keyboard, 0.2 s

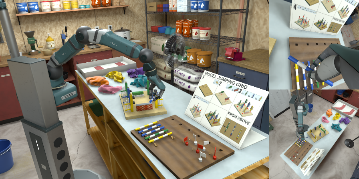R 66 492 1084, -37 92 12, 87 39 -30, 0, tips 15 35 125, 16 57 126, 6 44 68. Base. Camera 684, -3 37 93, 100 7 0

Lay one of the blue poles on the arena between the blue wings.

> a11 w53 k1 q16 j4 x1
